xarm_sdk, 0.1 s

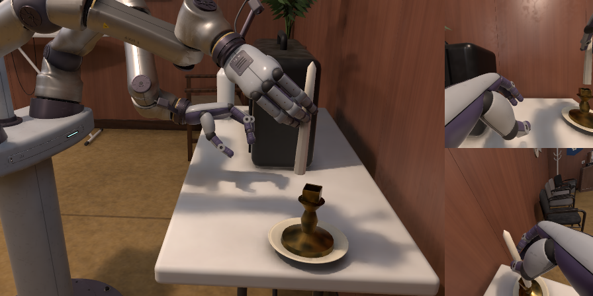R 852 -154 273, 69 33 -65, 41 -91 -3, 10, tips 17 38 136, 24 64 137, 5 65 138, -13 60 133. L 680 20 122, 70 -24 -68, -66 -59 -47, 44, tips 16 -21 137, 25 -82 138, 5 -82 138, -15 -83 134. Camera 956 -814 454, -33 87 -36, 93 36 1
right.set_servo_cartesian([852.3, -154.4, 272.9, -177.7, -49.7, 22.3])
right.set_gripper_position(79)
right.move_thumb(17.0, 38.5, 136.1)
right.move_index(23.6, 64.2, 137.3)
right.move_middle(5.5, 65.4, 137.9)
right.move_ring(-12.6, 60.4, 133.3)
left.set_servo_cartesian([679.9, 20.0, 121.7, -145.2, -34.5, -69.5])
left.set_gripper_position(358)
left.move_thumb(16.4, -21.0, 136.8)
left.move_index(25.3, -81.8, 137.8)
left.move_middle(5.5, -82.2, 138.0)
left.move_ring(-14.6, -82.5, 133.9)

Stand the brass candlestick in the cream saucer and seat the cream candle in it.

right.set_servo_cartesian([871.3, -155.9, 266.2, -180.2, -51.0, 24.2])
right.set_gripper_position(0)
right.move_thumb(18.1, 58.4, 129.1)
right.move_index(22.6, 53.2, 133.1)
right.move_middle(5.5, 57.2, 134.4)
right.move_ring(-13.1, 61.2, 133.4)
left.set_servo_cartesian([679.9, 20.2, 121.7, -145.2, -34.5, -69.5])
left.set_gripper_position(360)
left.move_thumb(16.5, -21.0, 136.8)
left.move_index(25.7, -81.6, 137.8)
left.move_middle(5.5, -81.5, 138.1)
left.move_ring(-14.9, -82.0, 133.8)
